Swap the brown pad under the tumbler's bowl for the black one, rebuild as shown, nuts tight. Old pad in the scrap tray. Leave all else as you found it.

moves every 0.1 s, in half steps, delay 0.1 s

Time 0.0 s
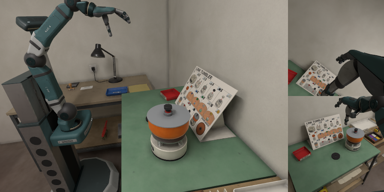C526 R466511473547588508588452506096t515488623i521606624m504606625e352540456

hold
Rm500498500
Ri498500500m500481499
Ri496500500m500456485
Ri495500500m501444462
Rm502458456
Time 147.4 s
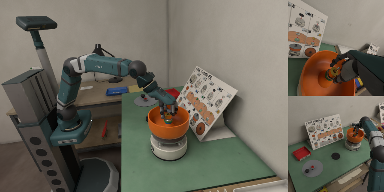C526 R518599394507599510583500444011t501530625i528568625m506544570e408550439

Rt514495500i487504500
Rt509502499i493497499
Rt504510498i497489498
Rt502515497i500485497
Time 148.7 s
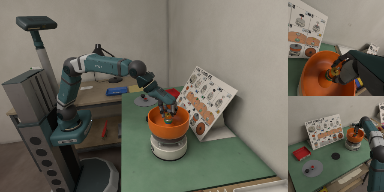C526 R518599394507599510583500444005t501533624i527563625m506543571e408550439

Rt498502500i503498500
Rt497499500i504502500
Rt497498500i504503500
Rt500495500i499505500
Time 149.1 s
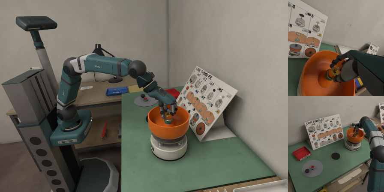C526 R518599394507599510583500444004t497534624i532563625m506543571e408550439

Rt507492500i493508500
Rt514491500i487508500
Rt515493500i485506500
Rt511499500i490500500
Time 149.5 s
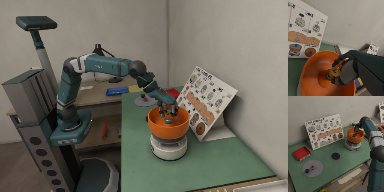C526 R518599394507599510583500444017t509525624i520572625m506543571e408550439

Rt506507499i496492499
Rt503514498i500486498
Rt498514497i501486497
Ri502487497
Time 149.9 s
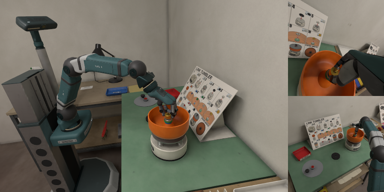C526 R518599394507599510583500444013t514528624i515568625m507543571e408550439

Rt497513497i503487497
Rt497514497i504487497
Rt497515497i504486496
Rt498516497i505485496
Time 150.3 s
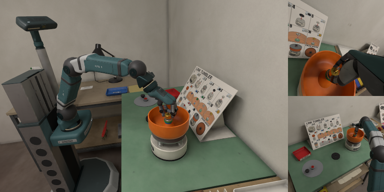C526 R518599394507599510583500444011t508529624i519567625m507543571e408550439

Rt499516497i504485496
Rt500517498i502485497
Ri500485497
Rt497503500i503497500
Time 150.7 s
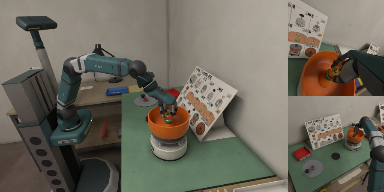C526 R518599394507599510583500444004t500534624i527562625m507543571e408550439

Rt497500500i504500499
Rt496498500i504502499
Rt499497501i502504500
Rt505494500i496507500
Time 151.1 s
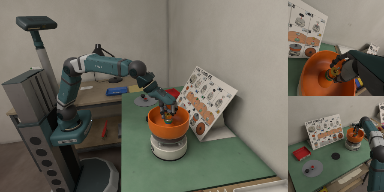C526 R518600394507599510583500444006t496533624i532563625m507543571e408550439

Rt512492500i489508500
Rt516492500i485507500
Rt513496499i488503500
Rt507503499i493496500
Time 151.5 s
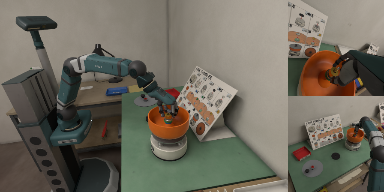C526 R518599394507599510583500444018t512525625i518572625m507543571e408550439

Rt503511498i498488498
Rt502514497i501485497
Rt499513497
Rt498513497i503487497
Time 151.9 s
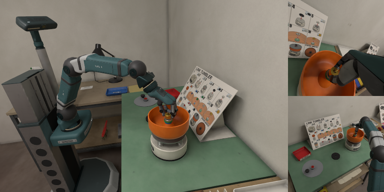C526 R518599394507599510583500444012t514529624i515568625m507543571e408550439

Rt497513497i503487497
Ri504487497
Rt498514497
Rt499515497i504486496
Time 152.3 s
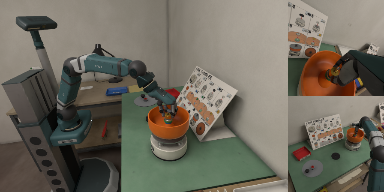C526 R518599394507599510583500444011t509529624i519567625m507543571e408550439

Rt500515497
Rt500515497i502486496
hold
Rt498500500i502500500
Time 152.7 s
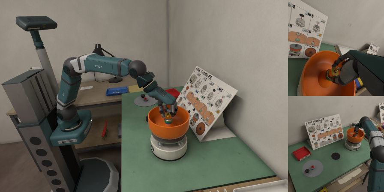C526 R518599394507599510583500444007t503532624i525565625m507543571e408550439

Rt498497501i503503500
Rt499496501i503504500
Rt502496500i499504500
Rt507496500i493505500
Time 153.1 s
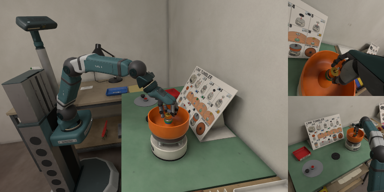C526 R518599394507599510583500444013t502528624i527568625m507543571e408550439

Rt511496500i489504500
Rt511497500i490503500
Rt507502500i494497500
Rt503509499i498490499
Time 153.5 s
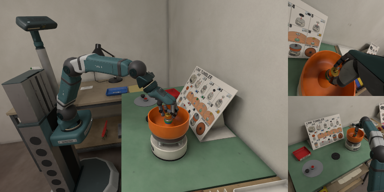C526 R518599394507599510583500444018t514525624i516572625m507543571e408550439

Rt502515497i501485497
Rt499514497i502486497
hold
Rt498512497
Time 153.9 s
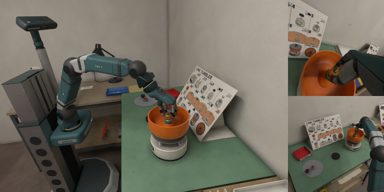C526 R518599394507599510583500444012t513529624i516568625m507543571e408550439

hold
Ri502488497
hold
Rt500513497
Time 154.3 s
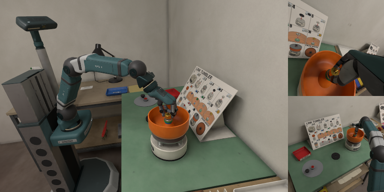C526 R518599394507599510583500444012t511529624i517567625m507543571e408550439

Ri502488497
hold
Rt504512497i501489497
Rt503505499i500495499
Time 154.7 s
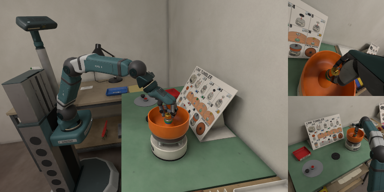C526 R518599394507599510583500444011t509529624i518567625m507543571e408550439

Rt502498500i500502500
Rt501495500i501505500
Ri500504500
Rt502497500i499503500
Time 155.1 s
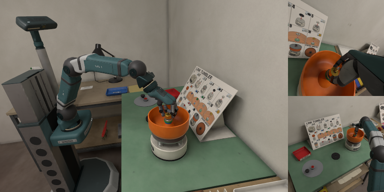C526 R518599394507599510583500444017t511525624i519571625m507543571e408550439

Rt503499500i497501500
Ri497501500
Rt499500500i500499500
Rt501498500i499499500m500500503
Rt502498500
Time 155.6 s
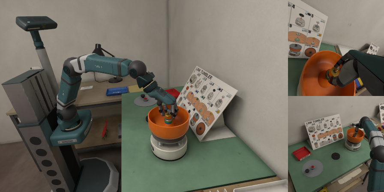C526 R518599394507599510583500444019t513524624i516572625m507543571e408550439

Rt502495500i499503500
Rt501490500i499509500
R500498500i500508500
R500488500
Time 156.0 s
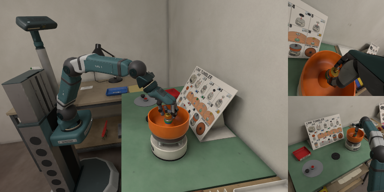C526 R518599394507599510583500444028t515517624i515577625m507543574e408550439

R500476500
R500466500498498501500
R500458500496494501500
R501460502493490504500
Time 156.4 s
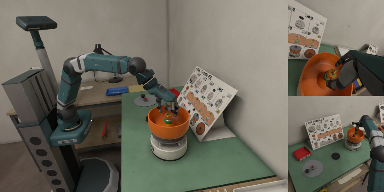C526 R518594394507599509583500445034t515513624i515580625m507543574e408550439

R503466503492484507500
R503474503490482508500
R503480501489484506500
R501488502492488502500
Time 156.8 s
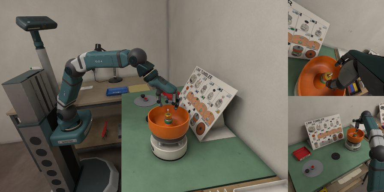C526 R518587394502600503589500454034t515513624i515580625m507543574e411552439

R501494502496492501500
R500496500498496501500
hold
hold
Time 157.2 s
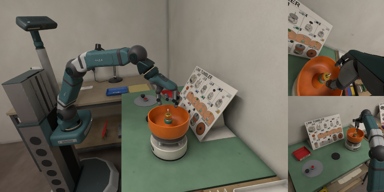C526 R518586394500600500591500459034t515513624i515580625m507543574e411552439

hold
Rt500499500i500502500
Rt500490501i500513499m499503510
Rt498473497i502530493m498520531
Rt501459488i505537488m497558540
Rt498463483i506533485m499580523
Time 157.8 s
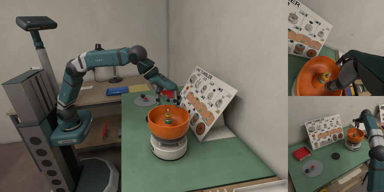C526 R518586394500600500591500459065t514496624i516600622m505552595e411552439

Rt501475484i504523487m500563505
Rm500533494
Rm500513494
Rm500507497
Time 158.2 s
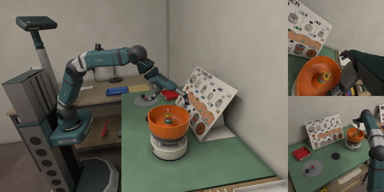C526 R518586394500600500591500459096t515465607i521629608m504625611e411552439

Rt500505505i500490508m500492507
R500504500t500512509i500488510m500489509
R500508500t500512509i500487509m500488509
R500514500t500510507i500494504m500495504
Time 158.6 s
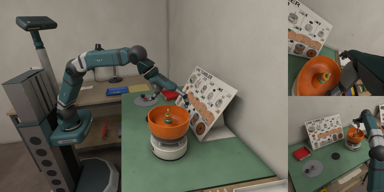C526 R518587394500600500591500459096t515471613i521621615m504620616e411552439

R500518500t500504504i500499501m500501500
R500522500t500498499i500498502m500499500
R500524500t500495497m500498502
R500526500t500499498m500497502
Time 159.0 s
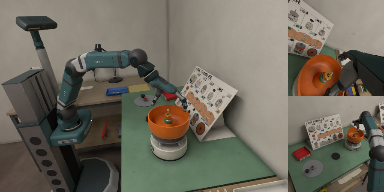C526 R518591394500600500591500459096t515476617i521616618m504618618e410551439

R500526500t500504502
R498528501t500506503i500496502m500498500
R498528501t500499500i501500500m500499500
R498532501t500501500
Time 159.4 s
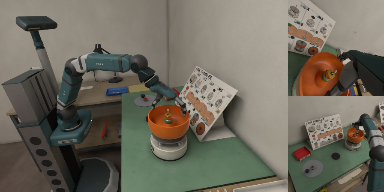C526 R518596394500600500591500459096t515479618i521613620m504615620e409551439

R498536501t503500500i500502499
R498534501
R498530501t500501500
R498522501t498500500
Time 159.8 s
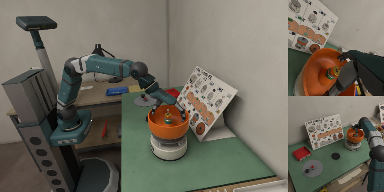C526 R518604394500600500591500459096t517479618i521615619m504615620e409551440

R500514500
hold
hold
hold
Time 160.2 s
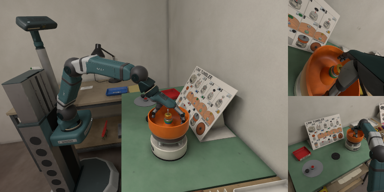C526 R518606394500600500591500459096t515479618i521615619m504615620e409551440

Rt500495498i500510493m500510493
Rt500487491i500515488m500515488
Rt497487490m500514489
Rt499489490
Rt501488490m500512493
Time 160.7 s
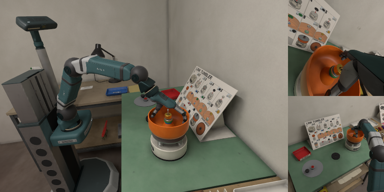C526 R518606394500600500591500459096t513475615i521628609m505621613e409551440

R498496501500500500500t502485486i500502498m499513492
Rt503483485i500503498m499515491
Rt502482483m499516490
Rt502480482m499518489
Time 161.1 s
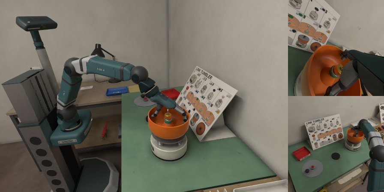C526 R518606394500600500591500459096t514475614i521628608m505622612e409551440

Rt502478480i500503498m499519488
Rt503476478m498520487
Rt504474477i501504497m498521486
Rt504473475m498523485
R497496499t505471472m498524483
R497492499t505470470i501505496m498525482
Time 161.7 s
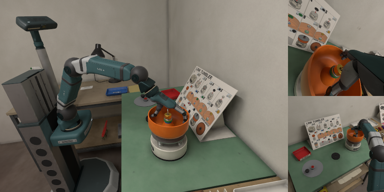C526 R518606394500600500591500459096t514475613i521628608m505622612e409551440

R498486501t505469468m497527481
R498484501t506469467i501506496m497528479
R500486500t506468466m497529478
R500486500t507468466i501507496m497530477
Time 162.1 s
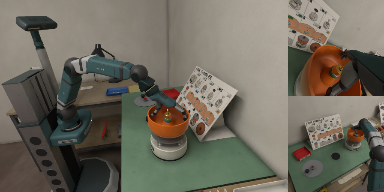C526 R517604394500600500591500458096t513474613i521628608m505623612e409550440

R500488500t508468465m497531476
Ri501508495m496532474
Rt509468464i501508494m496532473
Rm496532473
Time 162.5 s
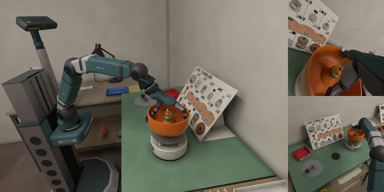C526 R517603394500600500591500459096t513475614i521628609m505623613e409551440

Rt510467464m496532473
R499496498t512467464i502509494m496532473
Rt513467463i502509493
R500484500t512467463m496533473
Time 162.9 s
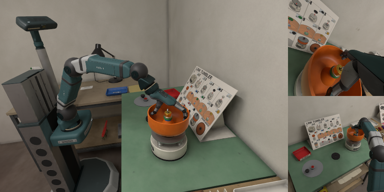C526 R517603394500600500591500458096t513475614i520628608m505624612e409551440

R500472500t512467462m496533472
R500456500t513467462i502509492
R500446500t514466462m495532472
R499434498t515466462i502509493
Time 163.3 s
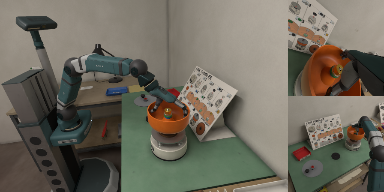C526 R517597394500600500591500458096t512476614i521629607m505625612e409551439

R500426500
R500424500i503509493
R498426501
R490436503
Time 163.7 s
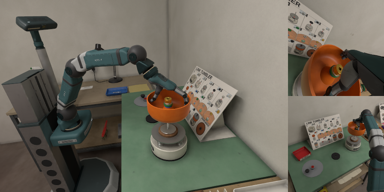C526 R517582394500600500591500458096t514476615i521630607m504626612e412553438

R481446506
R463458510500502500500t512465462i503509494
R445470512
R427484513500504500500m495530473
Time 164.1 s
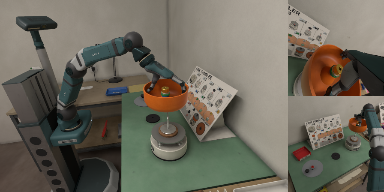C526 R512572395500600500591500458096t515476615i521630607m505626612e406549440

R416496513500506500500
R411512504500508500500
R412524495501508502500m494530473
R417536485501510502500t509465461
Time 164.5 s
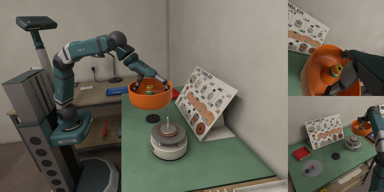C526 R495574397501600500589499454096t517476615i521630607m505626612e388541448

R427544475501512502500t509465461i504509493
R438552463500514500500
R449560453500514500500t510465461
R460566441501514502500
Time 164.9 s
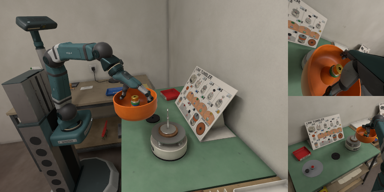C526 R480584391501600500584499446096t515477615i521630607m505626612e379539451

R472570433501514502500m493529473
R485574427500514500500t511465462
R496574423498512501500
R504574423498510501500m493529474
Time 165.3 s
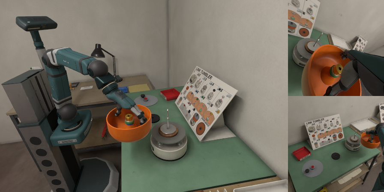C526 R476600378500600501578500437096t515477615i520630607m505626612e383540446

R512576420500510500500
R518574425500508500500
R520570433498506501500i505508492
R521564443497504499500
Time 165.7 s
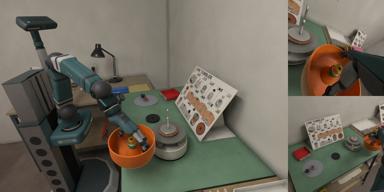C526 R479616362499600501574501433096t517476615i520630607m504626612e393545436

R518560452499504498500
R516554465
R512548477t510465462i505508494
R506538487497500499500
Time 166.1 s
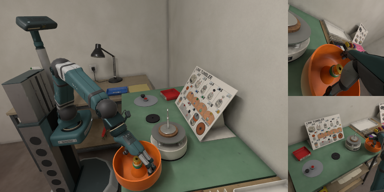C526 R483629354499600501572501431096t515476615i521630606m504626612e399550428

R502530493i505508495
R499520498
R500512500
Rm492530474
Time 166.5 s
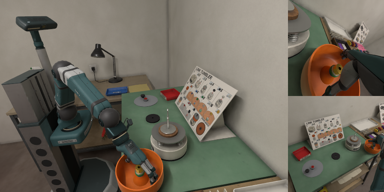C526 R484635352500600500572500431096t517476615i521630607m505626612e401551427

Rm492530473
hold
R501500502
Rt509465462
